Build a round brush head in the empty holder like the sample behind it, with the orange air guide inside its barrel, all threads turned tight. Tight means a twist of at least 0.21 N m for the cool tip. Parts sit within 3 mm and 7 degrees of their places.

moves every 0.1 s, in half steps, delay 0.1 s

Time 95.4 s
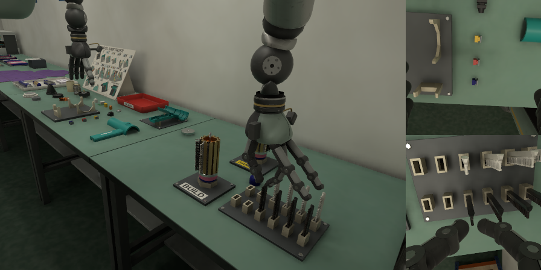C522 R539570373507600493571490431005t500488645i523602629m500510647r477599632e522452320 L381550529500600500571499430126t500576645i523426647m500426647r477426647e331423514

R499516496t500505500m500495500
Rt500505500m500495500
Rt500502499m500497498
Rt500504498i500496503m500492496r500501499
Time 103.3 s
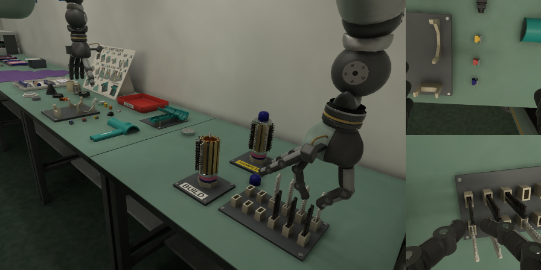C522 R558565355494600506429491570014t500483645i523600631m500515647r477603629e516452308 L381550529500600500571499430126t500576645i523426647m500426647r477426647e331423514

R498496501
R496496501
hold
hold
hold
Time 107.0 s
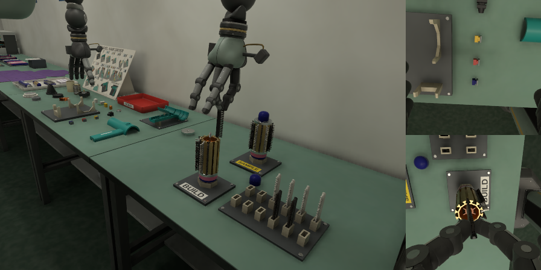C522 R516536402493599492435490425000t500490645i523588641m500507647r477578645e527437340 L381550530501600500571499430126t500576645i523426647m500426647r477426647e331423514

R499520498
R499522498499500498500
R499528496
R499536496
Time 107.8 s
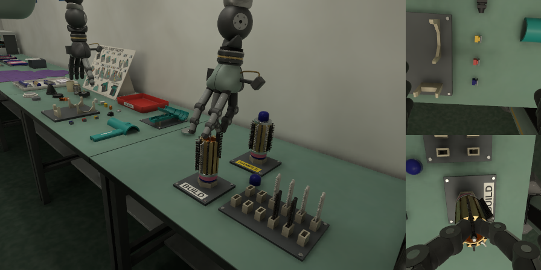C522 R517554402494599491435489425000t500490645i523588641m500507647r477578645e528445345 L381550530501600500571499430126t500576645i523426647m500426647r477426647e331423514

R499524498
hold
hold
hold
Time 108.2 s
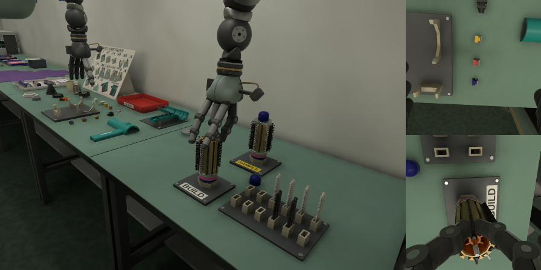C522 R517556402494599491435489425000t500490645i523588641m500507647r477578645e528446346 L381550530501600500571499430126t500576645i523426647m500426647r477426647e331423514

hold
hold
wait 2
R499502496t500503499m500494498
R499504496t500501500i500501500m500499500
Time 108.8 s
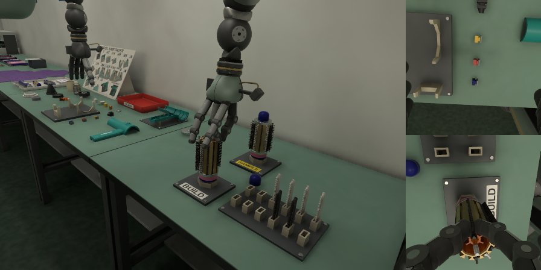C522 R517556402494599491435489425000t500490645i523588641m500507647r477578645e528446346 L381550530501600500571499430126t500576645i523426647m500426647r477426647e331423514

Rt500499500m500501500
R499500498
Rt500499499m500501499
Rt500498499m500501499r500502499
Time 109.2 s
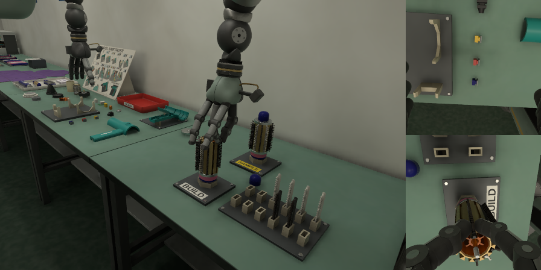C522 R517556402494599491435489425002t500489645i523588641m500509647r477578645e528447346 L381550530501600500571499430126t500576645i523426647m500426647r477426647e331423514

Rt500494500i500502499m500506500r500505498
R499492498500498500500t500493500i500508494m500507500r500514493
R499472498500494500500t500495500i500510492m500506500r500515492
R509464495500478500500t500498500i500509492m500503500r500513492e499474498
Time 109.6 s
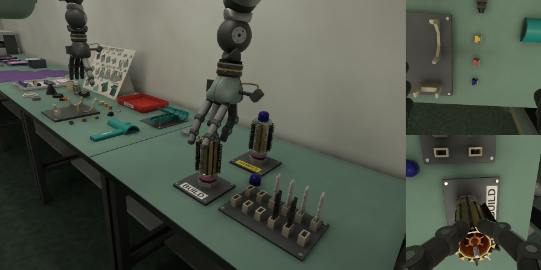C522 R517555402494599491436489424012t500484645i523592638m500514647r477586641e528446345 L381550530500600500571499430126t500576645i523426647m500426647r477426647e331423514

R531480483500448500500i500509493r500512491
R550502469501424502500i500507494r500509493
R564522461502414501500i500506495r500507494
R573532457502412501500e498516469
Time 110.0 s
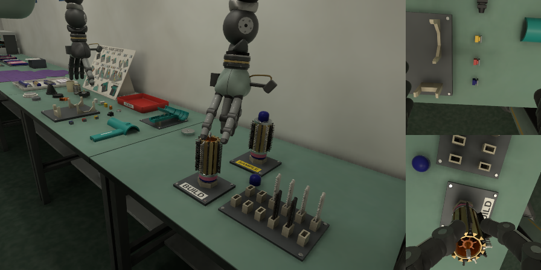C522 R526553397499599489481489402015t500483645i523598633m500515647r477600631e528443342 L381550530501600499571499430126t500576645i523426647m500426647r477426647e331423514

R575536456502410499500r500502498e497530466
R571536457502410499500i500504496e497530466
R569534458502410499500e493530467 Le502502501
R563528464500422500500i500504497e492520473
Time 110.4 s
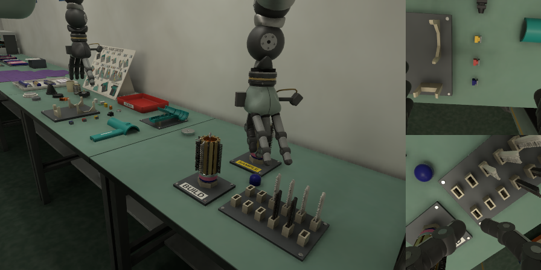C522 R541561389504600491538490408015t500483645i523600632m500515647r477602629e526449334 L381550529500600500571499430126t500576645i523426647m500426647r477426647e330423514

R548520470500440500500e496508485
R530512481500460500500
Ri500501499
R501500498
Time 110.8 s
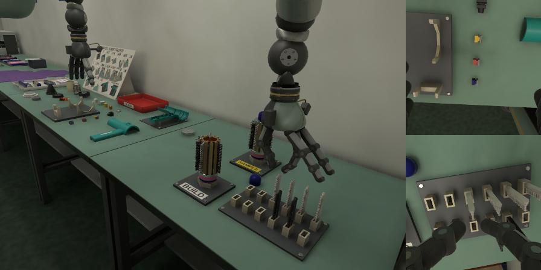C522 R550565383507600493571490430015t500483645i523603629m500515647r477602629e526450331 L381550529500600500571499430126t500576645i523426647m500426647r477426647e331423515

hold
hold
R496512499502498499500t500503500m500496500
R496526499t500505500m500494500
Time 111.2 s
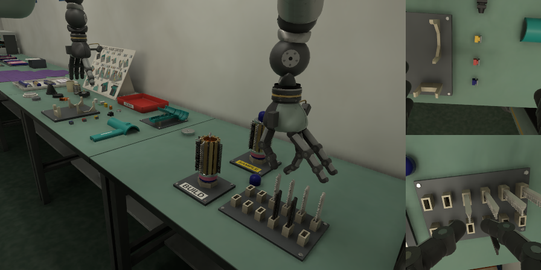C522 R550567384507600493571490430013t500484645i523602629m500514647r477602629e526451331 L381550529501600500571499430126t500576645i523426647m500426647r477426647e331423515

R495530497
R496524499500498500500t500505500m500494499
R498514499t500505500m500494499
Rt500505500m500494500
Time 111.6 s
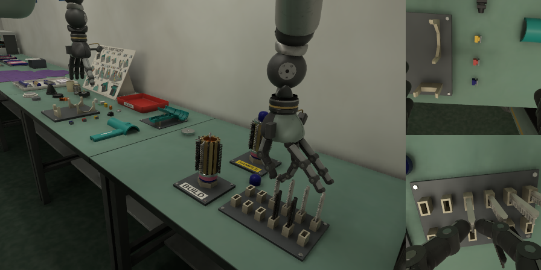C522 R550571384507600493572490431002t500488645i523602629m500508647r477602629e526453333 L381550530500600500571499430126t500576645i523426647m500426647r477426647e331423515

R498498499t500501500m500499500
Rt500503498i500499501m500495497r500499501
R499494498t500506497i500494505m500490495r500496504
R499474498t500506497m500490495r500494505
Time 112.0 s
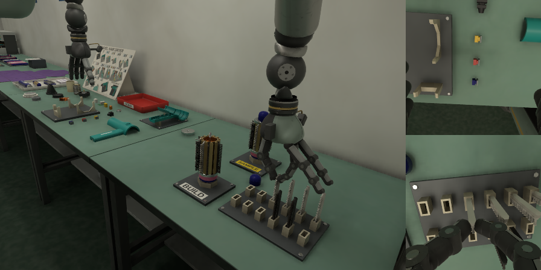C522 R550571383507600493572490431000t500490645i523601630m500507646r477602630e526453333 L381550529501600500571499430126t500576645i523426647m500426647r477426647e331423515

R498448501502506499500i500494505r500494505
R496422501500530500500t500506498i500494505r500494505
R494408502500558500500i500494505r500494505
R484404511500578500500i500493505r500493505
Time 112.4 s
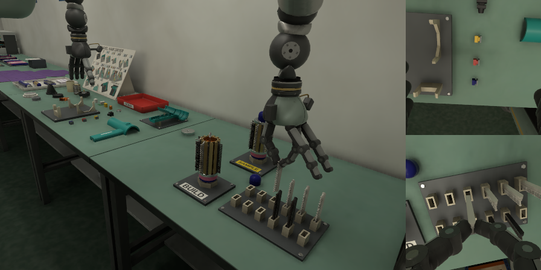C522 R549554384505600493548491413000t500490645i523593637m500507646r477594636e525448328 L381550529500600500571499430126t500576645i523426647m500426647r477426647e331423514

R472408520498586501500
R457422533498588501500e505468526
R442438543498588501500i500497502r500495503e507452540
R426454554498590501500i500496502r500494503e507458548 Le509496502
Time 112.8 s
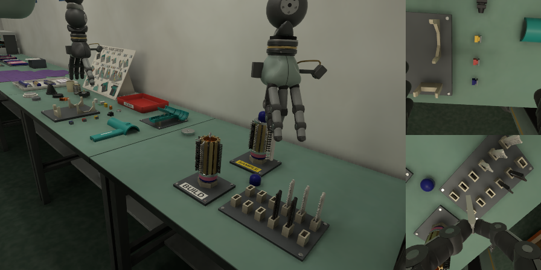C522 R540539390500600491493491401000t500490645i523589640m500507646r477589640e525441331 L381550529500600500571499430126t500576645i523426647m500426647r477426647e330423514

R412468564498590501500e509468556
R403478569500590500500r500496502e508472558
R403482569500588500500i500496502r500495502e507486560
R406486566501586502500e506494557
